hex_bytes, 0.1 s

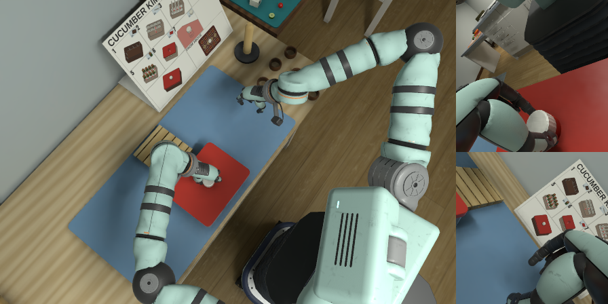R 75 944 455, 0 100 0, -89 0 45, 28, tips 13 11 104, 13 67 105, 6 37 62. L -46 996 242, -1 100 0, -100 -1 1, 19, tips 19 -18 105, 12 -61 106, 6 -38 53. Base. Camera 1105, 1 95 31, 100 -1 0

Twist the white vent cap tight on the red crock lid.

800800800800800800A6D8008008008008008008008008008078008018038075B2BFB80480D8027FD7F4800800800800800800800
